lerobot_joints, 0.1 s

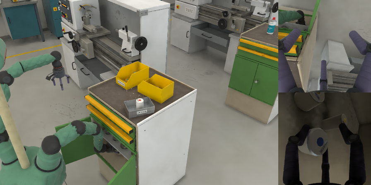R joints 32 72 37 55 19 -59 69, 593 -441 66, 63 -59 -50, 37 -35 86, 69. L joints -37 34 -4 72 -16 91 39, 492 -55 740, 0 0 -100, 0 100 0, 102. Torso joints 13. Camera -917 -928 1707, 82 17 -55, 19 -98 -1
{"right_j1.pos": 31.9, "right_j2.pos": 71.9, "right_j3.pos": 36.7, "right_j4.pos": 54.6, "right_j5.pos": 19.4, "right_j6.pos": -58.5, "right_j7.pos": 69.4, "right_grip.pos": 68, "left_j1.pos": -37.3, "left_j2.pos": 33.6, "left_j3.pos": -4.1, "left_j4.pos": 71.8, "left_j5.pos": -15.9, "left_j6.pos": 91.0, "left_j7.pos": 38.8, "left_grip.pos": 100, "t1.pos": 13.2}

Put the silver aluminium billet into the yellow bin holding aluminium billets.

{"right_j1.pos": 31.0, "right_j2.pos": 68.4, "right_j3.pos": 41.1, "right_j4.pos": 60.2, "right_j5.pos": 19.2, "right_j6.pos": -64.3, "right_j7.pos": 71.9, "right_grip.pos": 29, "left_j1.pos": -37.3, "left_j2.pos": 33.6, "left_j3.pos": -4.1, "left_j4.pos": 71.8, "left_j5.pos": -15.9, "left_j6.pos": 91.1, "left_j7.pos": 38.7, "left_grip.pos": 100, "t1.pos": 13.1}
